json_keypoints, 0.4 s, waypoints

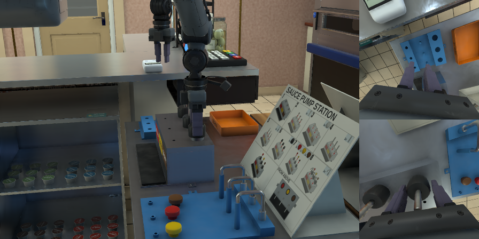R 451 -117 149, 0 0 -100, -10 -99 0, 59. L 416 384 275, 0 0 -100, 86 -51 0, 26. Base. Camera 217 -1286 561, 15 94 -31, 99 -16 -2
{"right": {"points": [450.8, -116.8, 269.2, 454.9, -77.9, 149.1, 446.9, -156.1, 149.3]}, "left": {"points": [415.7, 384.2, 395.2, 435.3, 372.9, 275.2, 396.0, 396.0, 275.2]}, "base": [0.0, 0.0, 0.000]}

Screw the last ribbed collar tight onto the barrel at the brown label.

{"right": {"points": [450.3, -116.9, 268.9, 423.4, -88.7, 148.8, 477.8, -145.4, 149.0]}, "left": {"points": [417.0, 384.1, 394.8, 436.3, 372.9, 274.7, 397.0, 396.0, 274.9]}}
